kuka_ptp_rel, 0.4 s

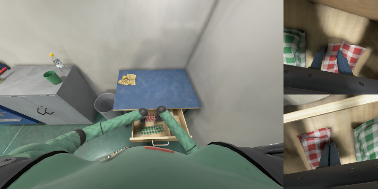R joints -6 21 -25 103 16 -88 -62, 497 -199 683, 0 0 -100, -100 0 0, 2. L joints 22 23 -72 97 27 -83 -22, 486 -30 683, 2 0 -100, 100 0 2, 32. Torso joints 905. Base. Camera 131 -5 1655, 58 -3 -81, -5 -100 0

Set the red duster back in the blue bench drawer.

R: GRIP(0.0)
L: PTP_REL {A1 0.06, A2 -0.02, A3 0.01, A4 -0.13, A5 -0.02, A6 0.03, A7 -0.04}
L: GRIP(27.0)
